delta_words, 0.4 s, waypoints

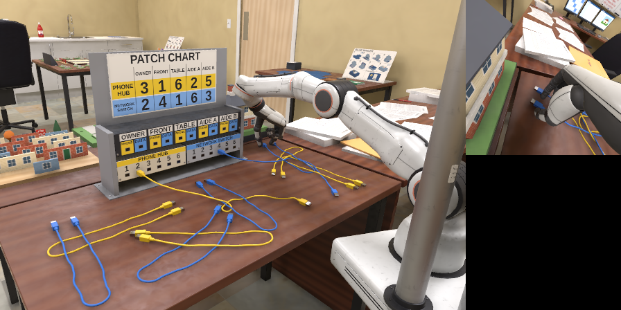R 153 484 1441, -7 98 18, 93 -1 38, 15, tips 21 41 177, 22 93 178, 9 62 105, -15 57 94, -30 56 84. Base. Camera 508, 1 36 93, 100 -2 0

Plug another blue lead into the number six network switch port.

R left 1 down 3 tipaway 0 close 1t500500500i500500500m500500500r500500500l500500500 B500500500
